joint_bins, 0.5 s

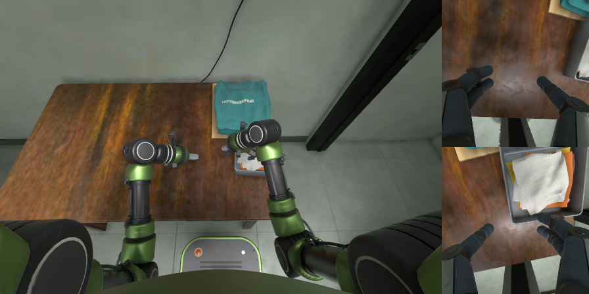R joints -15 1 119 31 -95 117, 473 -72 157, 17 -7 -98, -12 -99 5, 69, tips 0 -44 145, 12 42 147, -12 43 147. L joints 2 -11 127 45 -94 100, 442 142 160, 29 -8 -95, 7 -99 10, 69, tips 0 44 146, 12 -43 147, -12 -43 147. Torso joints 629. Base. Head 0 60. Camera 99 0 868, 50 0 -87, 0 -100 0

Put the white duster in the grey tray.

92 110 144 115 159 156 140 128 128 128 128 128 128 128 128 128 174 130 128 140 97 108 142 128 128 128 128 128 128 128 128 128 128 128 128 128 128 128
